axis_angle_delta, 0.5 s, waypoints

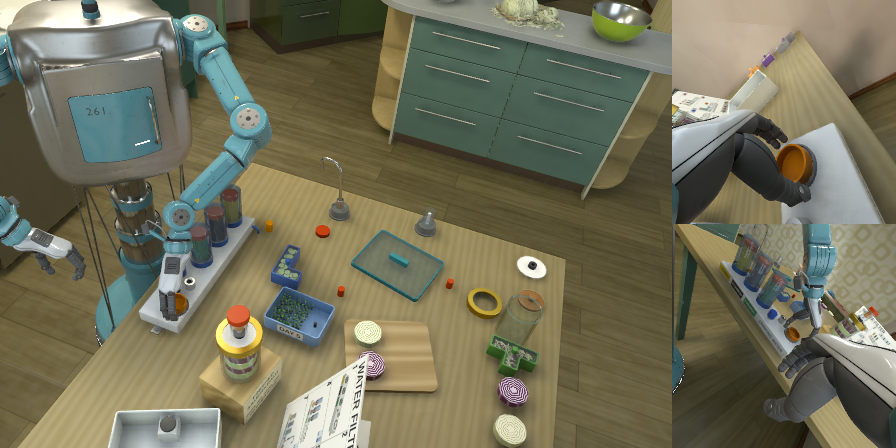R 399 -199 129, 0 0 -100, 45 89 0, 45, tips 15 17 124, 21 76 125, 4 77 125. L 523 22 59, 1 1 -100, -91 40 0, 70, tips 15 -4 125, 21 -89 125, 4 -89 126. Base. Camera 1391 -49 1146, -63 36 -69, 42 90 9

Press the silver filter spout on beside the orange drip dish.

right gripper: 4.5; thumb: 0.0 0.0 0.0; index: 0.1 0.0 0.0; middle: 0.0 0.0 0.0
left position: -1.3 5.8 6.2; rotation: -0.01 -0.06 -1.00 2.8; thumb: 0.0 0.0 0.0; index: 0.0 0.0 0.0; middle: 0.0 0.0 0.0
base: 0.0 0.0 0.0
